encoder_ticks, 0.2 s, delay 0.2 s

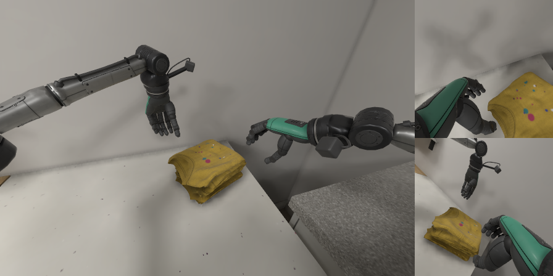R joints 102 79 -87 124 84 -34 14, 519 -162 1012, 28 30 -91, 74 54 40, 54, tips 15 13 125, 21 81 125, 4 81 125, -13 83 122, -28 85 110. L joints 108 24 -83 68 79 -93 76, 626 94 1012, -26 -28 -93, -80 -47 36, 70, tips 15 -4 125, 21 -89 125, 4 -90 125, -13 -90 121, -28 -92 108. Torso joints 202. Base. Head -2 22. Camera 172 -3 1271, 85 -3 -53, -3 -100 1
3214,2943,1058,3462,3009,1666,2212,54,15,13,125,21,81,125,4,81,125,-13,83,122,-28,85,110,3278,2326,1104,2825,2947,989,2916,70,15,-4,125,21,-89,125,4,-90,125,-13,-90,121,-28,-92,108,202,0,0,2048,2026,2299

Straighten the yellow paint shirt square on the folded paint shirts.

3126,2929,1048,3541,2661,1772,2498,55,15,12,125,21,81,125,4,81,125,-13,82,122,-27,84,109,3278,2326,1104,2825,2947,989,2916,70,15,-5,125,21,-89,125,4,-90,125,-13,-90,121,-28,-91,109,202,0,0,2048,2026,2299
